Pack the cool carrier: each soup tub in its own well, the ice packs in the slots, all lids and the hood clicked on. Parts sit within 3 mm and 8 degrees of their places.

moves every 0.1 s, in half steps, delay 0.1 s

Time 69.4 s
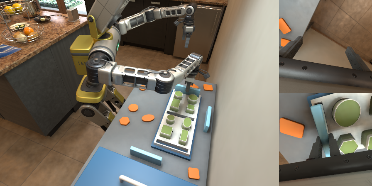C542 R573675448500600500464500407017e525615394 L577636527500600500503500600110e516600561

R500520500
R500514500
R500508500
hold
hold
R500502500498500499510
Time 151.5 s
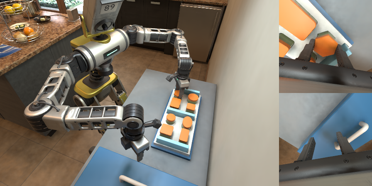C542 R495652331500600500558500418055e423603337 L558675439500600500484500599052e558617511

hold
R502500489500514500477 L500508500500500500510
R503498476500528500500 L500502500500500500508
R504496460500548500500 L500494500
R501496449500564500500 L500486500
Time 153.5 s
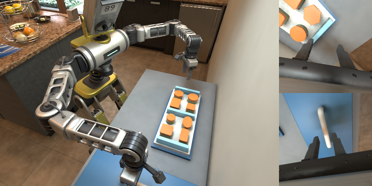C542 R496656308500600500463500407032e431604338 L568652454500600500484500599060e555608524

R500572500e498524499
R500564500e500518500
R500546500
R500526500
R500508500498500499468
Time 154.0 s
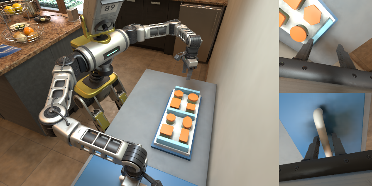C542 R496671308500600500462500408032e430610337 L568652454500600500484500599060e555608524

hold
hold
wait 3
R500496500
R501480506500498500500
R503456514500494500500
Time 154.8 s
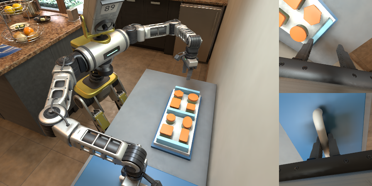C542 R496672308500600500462500408015e430610337 L568652454500600500484500599060e555608524

R512430538500484500500
R518416563500474500500
R526416584500466500500
R530426592500462500500
R537448600500456500500
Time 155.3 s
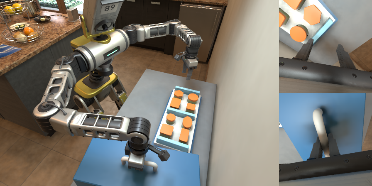C542 R500653323500600499483499402015e429604337 L568652454500600500484500599060e555608524

R544470607501454498500
R549488610503452499500
R552494610502452501500e560490516
R558498608500452500500e571488523
R564498605500452500500
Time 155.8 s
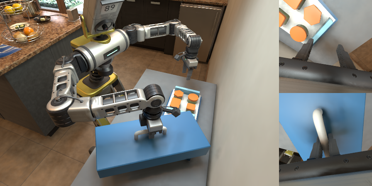C542 R512648352500600500526500404015e440600340 L568652454500600500484500599060e555608524

R567498600500452500500
R571498598501452498500
R575496596501452498500
R577496592500452500500
R582498588500452500500
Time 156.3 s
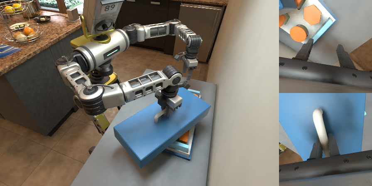C542 R531648379500600500566500425015e462599351 L568652454500600500484500599060e555608524

R587498584501452498500
R585498579499456497500
R577500569499460497500
R560504556501468498500
R544510555504474498500
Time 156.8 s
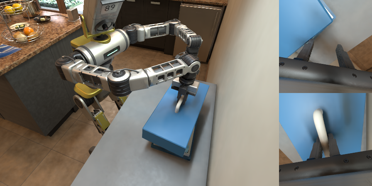C542 R551648396499600498590500455016e482599374 L569653457500600503482497598056e554608526

R524510545
hold
hold
hold
L503490495
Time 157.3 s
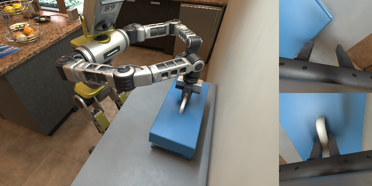C542 R555649398500600498592500461015e486600381 L569653458501600506482495598056e555608525

L515490518
L529492556
L542494587
L549498608
L546498601
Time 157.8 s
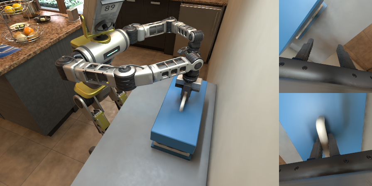C542 R556650403500600500593500464015e486601382 L576652472500600501484499599060e550608536

L534500578
L522500551
L512500526
hold
hold
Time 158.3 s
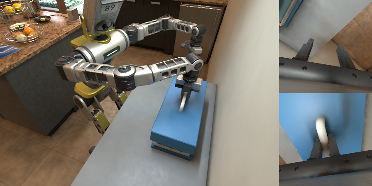C542 R555650402500600500593500464015e486601382 L582652487500600500484500599060e543608547

hold
R505500515498498499500
R509504527
R507518523500498500500
R503532507
R500542500
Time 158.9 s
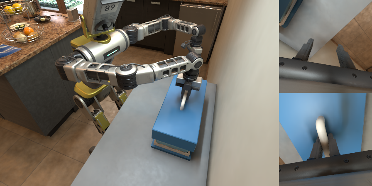C542 R557651406500600500594500465015e488601385 L582652488500600500484500599060e543608547

R500544500
R499540502
R498534499
R498530499
R500528500
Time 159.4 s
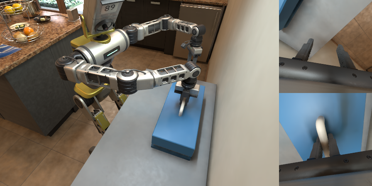C542 R557663406500600500594500465015e488607384 L582652487500600500484500599060e543608547

R500526500
R500524500
R500522500
R500526500
hold
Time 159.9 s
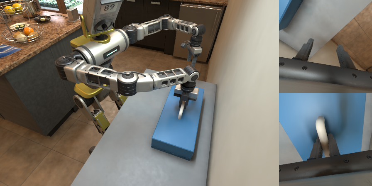C542 R557667406501600500593499464015e488610385 L582652487500600500484500599060e543608547

R500526500
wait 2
R500512500
R500502500
R500496500
R500492500
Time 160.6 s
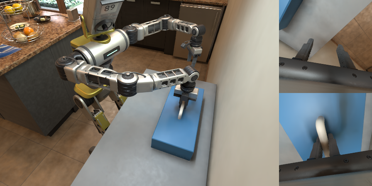C542 R557668406501600500593499464015e488610384 L582652487500600500484500599060e543608547

hold
hold
R500496500500498500540
R500498500500498500540
R498500499499500502534
R500496500
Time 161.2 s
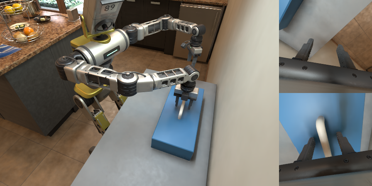C542 R557667406501600500594499465056e488610384 L582652487500600500484500599060e543608547

R499480502
R495460504
R488432509
R478410517
R465408526
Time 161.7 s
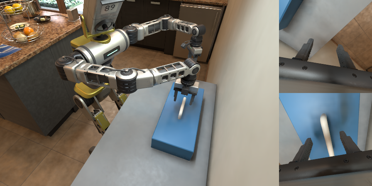C542 R555656407500600500594499465070e487605384 L582652487500600500484500599060e543608547

R458420530
R465442526
R477462519
R488484509
R496494502
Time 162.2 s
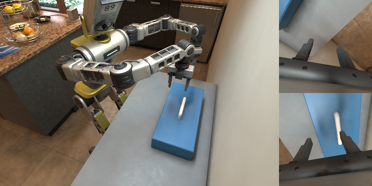C542 R547639413500600499594499465070e484595379 L582652487500600500484500599060e543608547

hold
hold
hold
hold
hold
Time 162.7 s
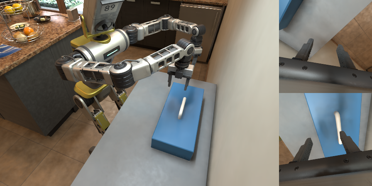C542 R547639413500600500594500465070e484595379 L582652487500600500484500599060e543608547

hold
hold
hold
hold
hold
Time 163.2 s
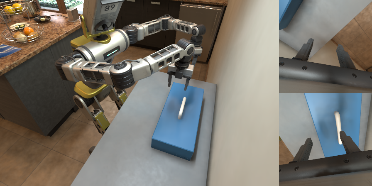C542 R547639413500600500594500465070e484595379 L582652487500600500484500599060e543608547

done
